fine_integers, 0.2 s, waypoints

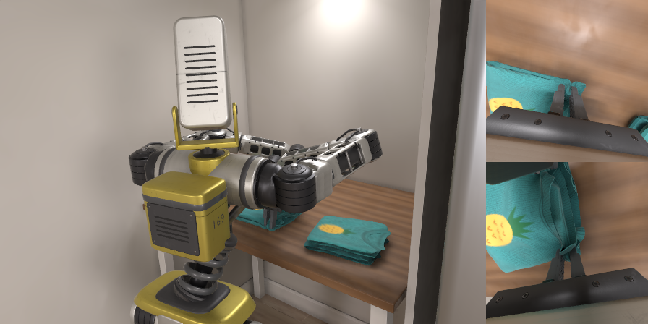R 341 -4 819, 5 12 -99, -20 -97 -13, 12. L 470 -32 820, 3 12 -99, -20 -97 -12, 11. Base. Camera -711 -540 1424, 82 48 -31, 49 -87 -6
34068,-435,81902,-30016,3037,-516,1228,47050,-3160,81951,-30048,3032,-209,1126,0,0,0

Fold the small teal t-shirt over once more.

34089,-212,81402,-30016,3037,-516,728,47181,-2782,81449,-29932,3026,-149,726,-1,-1,2
